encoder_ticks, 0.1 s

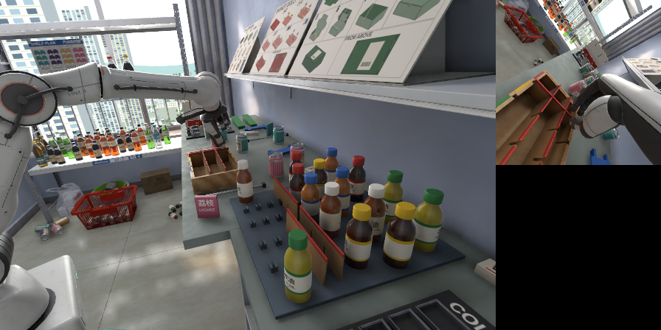R joints 0 26 74 28 65 -114, 771 140 931, 34 3 -94, 31 94 15, 12, tips 22 49 176, 34 83 177, 10 83 178, -14 59 85, -31 56 75. Torso joints 305. Base. Camera 291 -667 1219, 55 74 -39, 78 -63 -8
2050,2340,2895,2372,2789,755,12,22,49,176,34,83,177,10,83,178,-14,59,85,-31,56,75,305,0,0,2048

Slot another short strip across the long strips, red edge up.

2064,2332,2880,2355,2818,757,13,22,50,177,34,83,177,9,83,178,-13,56,90,-31,57,80,305,0,0,2048
